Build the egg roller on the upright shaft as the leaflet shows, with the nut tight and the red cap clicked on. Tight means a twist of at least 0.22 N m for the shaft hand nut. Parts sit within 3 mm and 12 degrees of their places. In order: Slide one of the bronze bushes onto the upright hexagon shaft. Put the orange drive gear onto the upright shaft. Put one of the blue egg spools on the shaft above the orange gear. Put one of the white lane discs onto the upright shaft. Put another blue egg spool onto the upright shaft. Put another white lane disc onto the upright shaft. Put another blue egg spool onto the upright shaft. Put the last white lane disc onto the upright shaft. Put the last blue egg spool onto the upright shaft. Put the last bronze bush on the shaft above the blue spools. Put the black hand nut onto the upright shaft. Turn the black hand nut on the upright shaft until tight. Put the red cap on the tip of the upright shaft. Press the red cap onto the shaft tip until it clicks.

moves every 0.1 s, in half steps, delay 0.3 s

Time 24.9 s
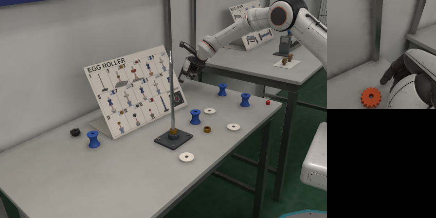C527 R516641622451587505511500599044t522521677i521611678m509562605r486557594l469556585e605543511

R500498498
hold
R500498498
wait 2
R496506504
R489514509
R487520507
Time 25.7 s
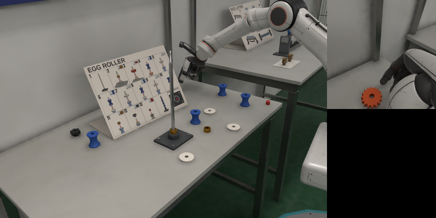C527 R516641622451587505511500599044t522521677i521611678m509562605r486557594l469556585e605543511

R488518505
R488516503
R488514501
R492508501
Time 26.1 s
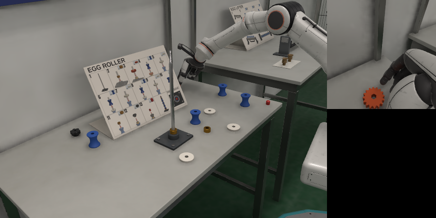C527 R514644624451587505511500599044t522521677i521611678m509562605r486557594l469556585e603547513

hold
hold
R500498500t499504500i500497500
R498498500t499506500i500495500
